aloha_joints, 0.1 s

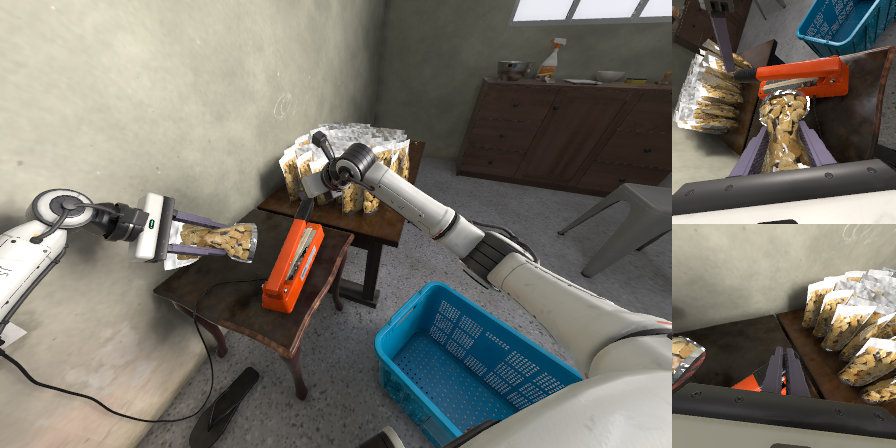R joints 58 31 -43 88 -140 66 22, 712 -175 665, 76 22 -62, 27 -96 0, 6. L joints 63 25 -45 68 -96 71 -92, 648 70 625, 27 -68 -68, -79 24 -56, 54. Torso joints 17. Head -23 38. Camera 150 -34 999, 73 -31 -61, -39 -92 0
[1.095, 0.444, -0.784, 1.183, -1.672, 1.242, -1.602, 0.42, 1.016, 0.544, -0.756, 1.531, -2.446, 1.153, 0.391, 0.05, 0.017, -0.401, 0.660]

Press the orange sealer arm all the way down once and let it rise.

[1.095, 0.444, -0.784, 1.184, -1.671, 1.242, -1.602, 0.41, 1.016, 0.544, -0.756, 1.532, -2.446, 1.152, 0.391, 0.06, 0.017, -0.402, 0.661]
